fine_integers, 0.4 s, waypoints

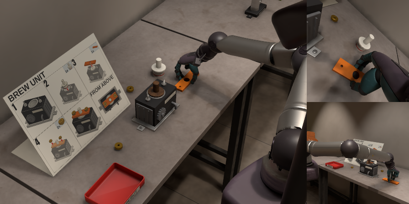R 694 -190 14, 0 0 -100, 95 32 0, 35, tips 15 22 124, 24 72 125, 6 72 125, -10 43 56, -22 41 51. Base. Camera -382 792 1167, 60 -45 -66, -61 -79 0
69377,-19009,1447,-18373,-25477,26,3472,1544,2205,12397,2426,7163,12528,643,7192,12461,-1045,4303,5571,-2191,4131,5071,0,0,0

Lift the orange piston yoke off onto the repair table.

69361,-18941,2050,-18364,-25478,71,4634,1503,1529,12415,2443,7906,12526,695,7964,12482,-1057,4268,5665,-2107,4049,5125,11,-1,3
